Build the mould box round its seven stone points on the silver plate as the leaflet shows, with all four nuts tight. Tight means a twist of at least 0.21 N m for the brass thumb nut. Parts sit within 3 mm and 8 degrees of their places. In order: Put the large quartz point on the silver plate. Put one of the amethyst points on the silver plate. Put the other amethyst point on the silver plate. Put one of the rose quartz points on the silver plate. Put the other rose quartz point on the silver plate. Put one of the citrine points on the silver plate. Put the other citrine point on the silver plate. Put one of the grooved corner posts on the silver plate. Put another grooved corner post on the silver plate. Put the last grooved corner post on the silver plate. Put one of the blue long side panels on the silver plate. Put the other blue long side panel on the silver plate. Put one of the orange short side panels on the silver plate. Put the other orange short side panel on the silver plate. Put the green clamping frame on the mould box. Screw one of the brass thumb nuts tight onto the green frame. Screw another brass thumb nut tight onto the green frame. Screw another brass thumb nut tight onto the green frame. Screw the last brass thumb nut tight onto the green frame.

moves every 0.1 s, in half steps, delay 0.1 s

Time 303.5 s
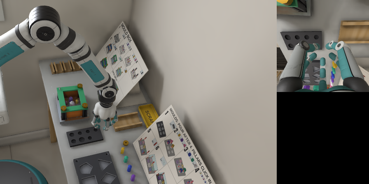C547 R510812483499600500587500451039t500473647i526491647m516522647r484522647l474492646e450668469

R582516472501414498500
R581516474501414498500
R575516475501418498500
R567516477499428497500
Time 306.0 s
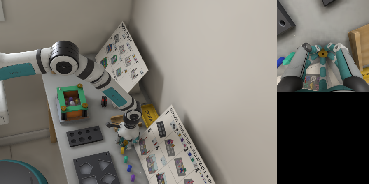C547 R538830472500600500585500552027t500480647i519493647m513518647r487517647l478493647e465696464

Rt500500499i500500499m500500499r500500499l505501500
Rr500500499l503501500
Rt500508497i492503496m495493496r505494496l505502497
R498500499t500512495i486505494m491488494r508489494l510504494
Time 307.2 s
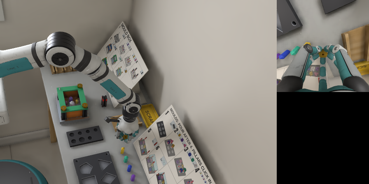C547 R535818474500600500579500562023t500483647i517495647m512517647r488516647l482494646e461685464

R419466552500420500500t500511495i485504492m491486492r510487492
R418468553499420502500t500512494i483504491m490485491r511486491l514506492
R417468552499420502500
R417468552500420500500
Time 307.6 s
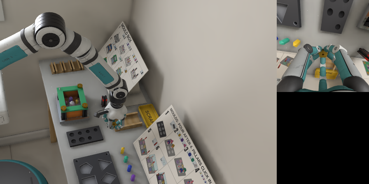C547 R518810485501600500533500594023t500483647i517495647m512516647r488516647l482494646e452671470

R418468551502420501500l513506492
R418468551501420503500
R418472551499420502500
R418476551500420500500
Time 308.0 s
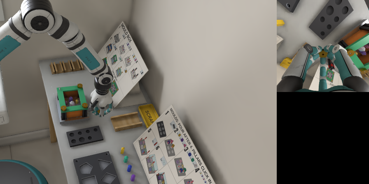C547 R500804497500600500473500596022t500483647i517495647m512516647r488516647l482494646e441660476

R418482551502420501500m489486490l513507492
R418486551501420503500
R418490551499420502500
R419490552500420500500
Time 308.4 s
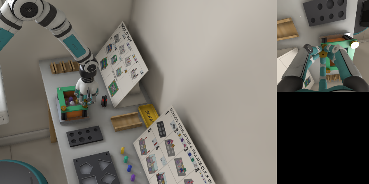C547 R480800510500600499418500557022t500483647i517495647m512516647r488516647l482494646e428653482

R418490551502420501500
R418490551502420501500m488487491
R418490551502420501500
R420490550501422503500
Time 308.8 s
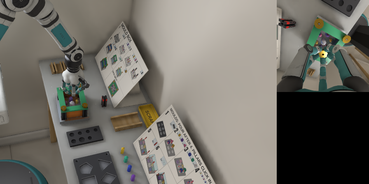C547 R465798521501600500400501508022t500483647i516495647m512516647r488516647l482494646e421650486

R428500545501428503500
R440510535502440501500
R464522519500466500500
R487530507500488500500
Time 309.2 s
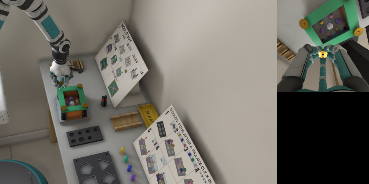C547 R448799532500600500412500453022t500483647i516495647m512516647r488516647l482494646e414649493

R498520499502498501500
R499506497
hold
hold
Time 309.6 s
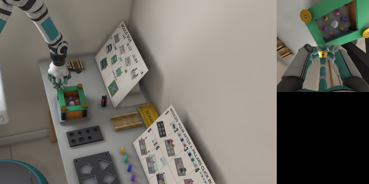C547 R448803532500600500413500450022t500483647i516495647m512516647r488516647l482494646e415651494

R499498497
R502502496
R502506496
R499508497
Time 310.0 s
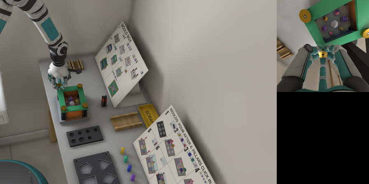C547 R448804532500600500413500451022t500483647i516495647m512516647r488516647l482494646e416651494

R499510497
R499510497i483503490m487487490r512487491l513508492
R499510497
R499516497
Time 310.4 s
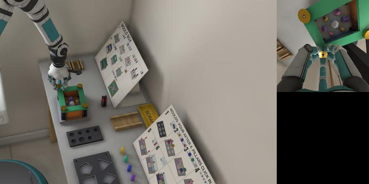C547 R448805532500600500413500451022t500483647i516495647m512516647r488517647l482495646e417652495

R499498497
Rt500512494i485504492m490486491r511485491l514504492
hold
hold
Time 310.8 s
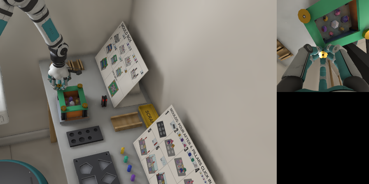C547 R448805532500600500413500451022t500483647i516496646m512516647r488517647l482494646e417652495

hold
hold
R502494496
R503488495
Ri483504490r511486491l513506492
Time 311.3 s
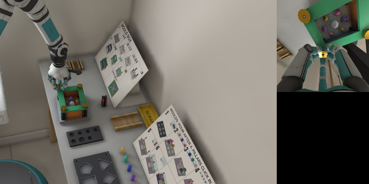C547 R448805532500600500413500451022t500483647i516496647m512516647r488516647l482494646e417652495

hold
hold
hold
R498500499
R498504499
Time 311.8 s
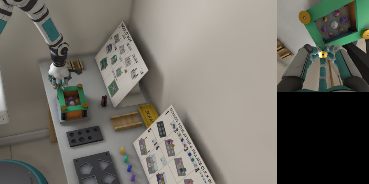C547 R448804532500600500413500451022t500483647i516496646m512516647r488516647l482494646e416652495

R498508499i483503490r512487491l513507492
R498508499
R499508497
R499506497
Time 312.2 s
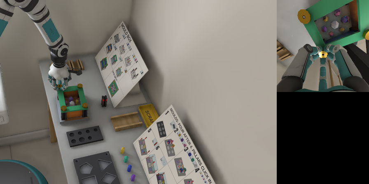C547 R448806532500600500413500451022t500483647i516495646m512516647r488517647l482494646e417653496

R499506497
R499506497
R499504497
hold
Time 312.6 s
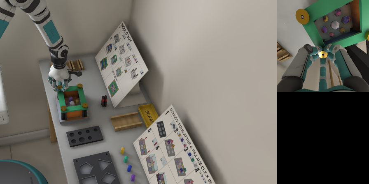C547 R448808532500600500413500451022t500483647i516495646m512516647r488517647l482494646e418654497

hold
R499500497500544500500
R499500497500586500500t500512494i484503491m489488492r510487492l512506493
R498500499500602500500
R498500499500604500500
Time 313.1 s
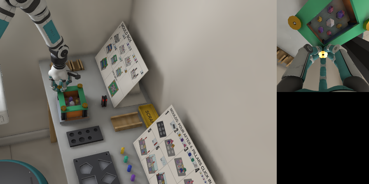C547 R448807532500600500401500489022t500483647i516495646m513516647r489517647l482495646e418654497

R498500499500604500500
R498500499500604500500
R499500502501604498500m488489492l511505494
R499500502501604498500
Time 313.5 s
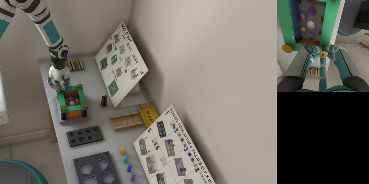C547 R448808532500600500416500554022t500483647i516495647m513516647r489517647l482495646e418654497

R499500502500604500500
R499500502500606500500r509488493
R502500501501606498500
R502500501501604498500
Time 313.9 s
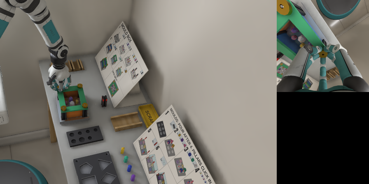C547 R448808532500600499478501597022t500483647i516495647m512515647r489516647l482494646e418654497

R502500501503604499500
R502500501503604499500
R502500501500604500500
R502500501500604500500
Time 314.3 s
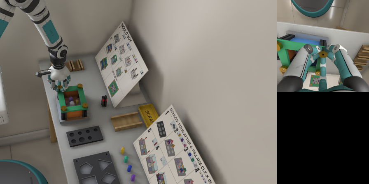C547 R447808532500600500552500585022t500483647i516495647m512515647r489516647l482494646e418654497

R502500501500604500500
R503498499501604498500
R503500499501604498500
R501500498500604500500
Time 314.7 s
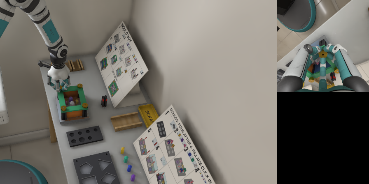C547 R447808532500600499599500515022t500483647i516495647m512516647r488516647l482494646e418654497

R502498496502604501500
R502500496500604500500
R500500496500604500500
R500498496501604498500
